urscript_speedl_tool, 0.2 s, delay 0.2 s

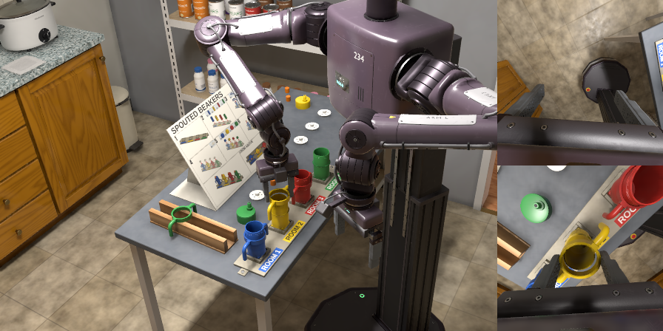R 4 1054 1333, 0 100 0, 97 0 23, 61. L 161 884 929, 0 100 0, -46 0 89, 110. Base. Camera 1183, -5 58 82, 100 8 0

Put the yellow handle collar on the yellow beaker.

speedl(in_tool([0.001, 0.001, 0.076, 0.00, 0.00, 0.00]), a=5) # right
rq_move(128) # right
speedl(in_tool([0.000, 0.000, 0.000, 0.00, 0.00, 0.00]), a=5) # left
rq_move(0) # left
set_base([0.000, 0.000, 0.00])
